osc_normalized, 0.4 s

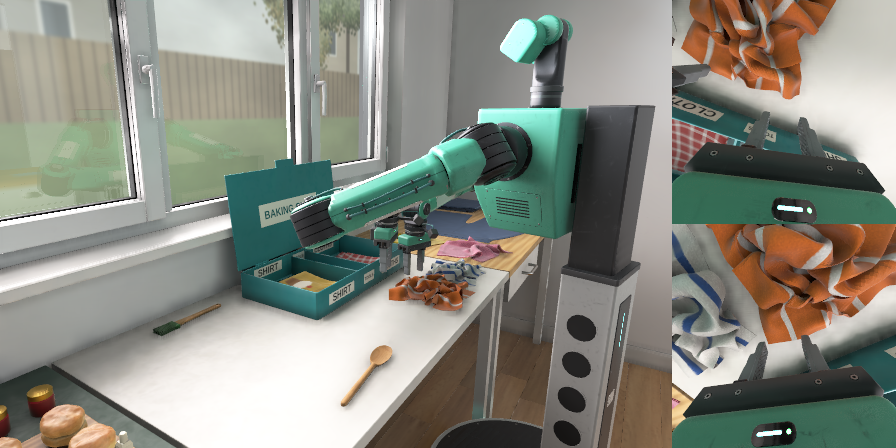R 419 24 36, -1 0 -100, 10 100 0, 51. L 392 201 99, 0 0 -100, -45 89 0, 42. Base. Camera -438 1191 543, 70 -67 -24, -69 -73 0

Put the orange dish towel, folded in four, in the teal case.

[-0.001, -0.001, -0.012, 0.000, 0.000, 0.000, 0.08, -0.136, -0.034, -0.188, -0.002, -0.003, 0.057, 0.18, 0.000, 0.000, 0.000]
